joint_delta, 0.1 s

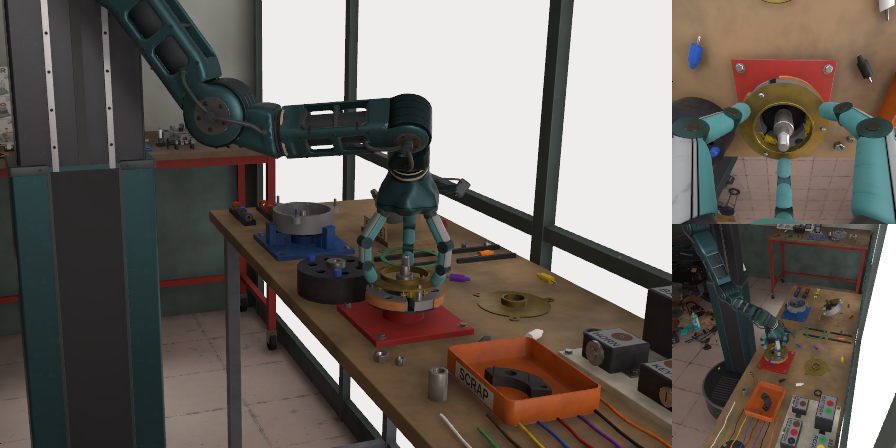R joints -57 29 68 40 -96 93, 271 422 87, 0 0 -100, 85 -52 0, 92, tips 0 -53 153, 47 27 153, -48 28 153. Torso joints 811. Base. Camera 1342 -159 480, -89 38 -26, 39 92 2

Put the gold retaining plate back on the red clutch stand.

R500500492500505495485t500513499i479488496m522488497 B500500500
